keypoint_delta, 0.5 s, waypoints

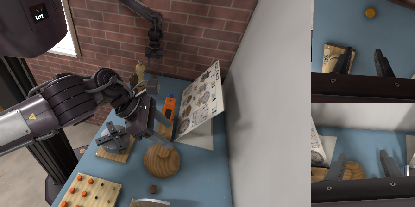R 59 362 276, 74 67 -4, -6 0 -100, 60. L 23 551 968, 0 100 0, 100 0 -3, 41. Base. Camera 680, 5 67 74, 100 -8 0

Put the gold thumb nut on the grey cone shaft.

R500500500500500500500500500 L513581551498499488501499513 B500500500
